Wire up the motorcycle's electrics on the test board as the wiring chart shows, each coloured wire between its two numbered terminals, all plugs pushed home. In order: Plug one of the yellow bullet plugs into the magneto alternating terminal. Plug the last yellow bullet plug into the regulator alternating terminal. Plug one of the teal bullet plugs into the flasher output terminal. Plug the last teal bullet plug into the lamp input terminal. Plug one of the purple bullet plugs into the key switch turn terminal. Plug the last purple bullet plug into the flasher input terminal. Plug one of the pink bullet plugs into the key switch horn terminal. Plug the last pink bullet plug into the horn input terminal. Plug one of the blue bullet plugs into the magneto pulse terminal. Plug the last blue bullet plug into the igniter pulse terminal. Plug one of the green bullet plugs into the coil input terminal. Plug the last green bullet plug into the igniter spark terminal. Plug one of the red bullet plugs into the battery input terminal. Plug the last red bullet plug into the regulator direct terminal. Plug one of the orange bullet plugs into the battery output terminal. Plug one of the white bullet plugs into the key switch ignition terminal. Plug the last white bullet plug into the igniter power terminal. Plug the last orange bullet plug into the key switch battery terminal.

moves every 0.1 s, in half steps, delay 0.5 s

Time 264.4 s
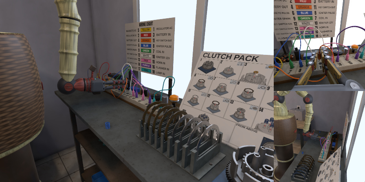C518 R479562464587513548549500413011e425448438

R504502498
R505506498
R505512498
R503514497
R501512497
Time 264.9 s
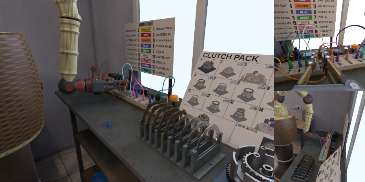C518 R480562463587514548548500412011e425448437

R501508497
R498508496
R498510496
R498510496
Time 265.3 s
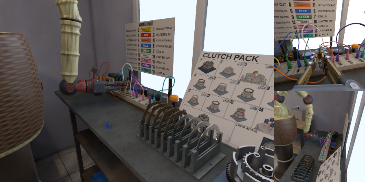C518 R481564464587513548548500412011e426450437

R498514495
R498516495
R498518495
R498518495
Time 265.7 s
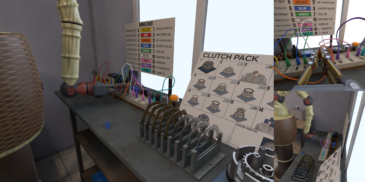C518 R481566463587513548548500412011e426453437

R497514493
hold
R497510493
R499506494
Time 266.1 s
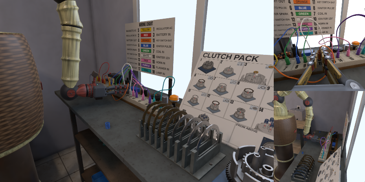C518 R481568463587512548548500412011e426456437

R500502496
R500502496497500503500
hold
R500502496
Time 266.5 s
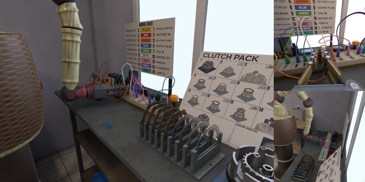C518 R481569464587511548548500412011e426458437

hold
R499496498500500500500
hold
hold
